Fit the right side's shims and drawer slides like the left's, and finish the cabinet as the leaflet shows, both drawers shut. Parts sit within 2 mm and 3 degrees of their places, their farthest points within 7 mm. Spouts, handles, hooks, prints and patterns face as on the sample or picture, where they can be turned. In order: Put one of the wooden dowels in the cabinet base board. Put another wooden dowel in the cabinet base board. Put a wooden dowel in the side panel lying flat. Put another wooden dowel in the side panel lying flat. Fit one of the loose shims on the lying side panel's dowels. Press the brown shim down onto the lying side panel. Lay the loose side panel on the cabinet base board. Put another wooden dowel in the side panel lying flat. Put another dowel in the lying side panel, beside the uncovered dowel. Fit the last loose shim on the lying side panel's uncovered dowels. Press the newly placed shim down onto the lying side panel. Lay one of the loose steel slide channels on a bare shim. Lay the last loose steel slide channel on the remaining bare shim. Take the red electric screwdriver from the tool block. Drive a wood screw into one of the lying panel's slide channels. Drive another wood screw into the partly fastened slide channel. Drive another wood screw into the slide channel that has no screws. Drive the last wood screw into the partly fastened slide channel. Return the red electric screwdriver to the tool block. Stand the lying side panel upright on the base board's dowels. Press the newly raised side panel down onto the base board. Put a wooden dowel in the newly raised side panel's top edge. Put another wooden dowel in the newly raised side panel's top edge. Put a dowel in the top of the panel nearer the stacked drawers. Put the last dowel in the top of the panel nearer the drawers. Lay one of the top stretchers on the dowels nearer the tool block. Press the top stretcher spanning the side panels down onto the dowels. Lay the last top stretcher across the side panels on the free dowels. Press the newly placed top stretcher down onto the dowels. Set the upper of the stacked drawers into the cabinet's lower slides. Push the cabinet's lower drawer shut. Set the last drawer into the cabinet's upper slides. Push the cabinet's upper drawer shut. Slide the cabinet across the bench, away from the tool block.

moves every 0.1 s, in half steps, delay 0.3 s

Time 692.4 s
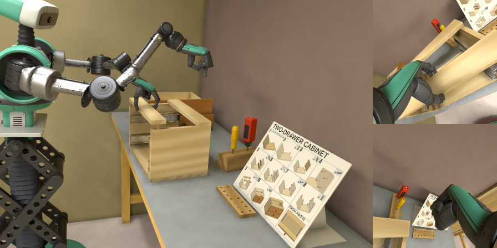C516 R519547591533594500594467502000t521544581i518548625m506544574r490540566l478539560e435560539 L461591620497600505406499465061t517491625i525415625m506416626r490457556l478458551e399559683

Lt499503500r500501504l501502506
Lr500503504
Lr500502503l500500502
Lr500501503l500500502
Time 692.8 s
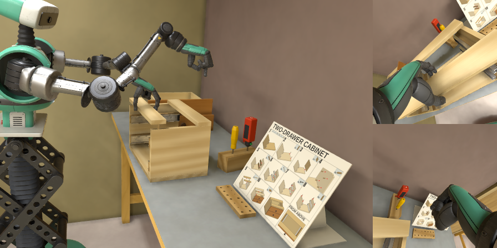C516 R519547591533594500594467502000t521544581i518548625m506544574r490540566l478539560e435560539 L461591620497600505406499465074t516498625i524409625m506408626r490459560l478459554e399559683

L499498498
L499486498e501484502
L498474501r500499501e501470504
L498464501r500499501l501501501e501458504
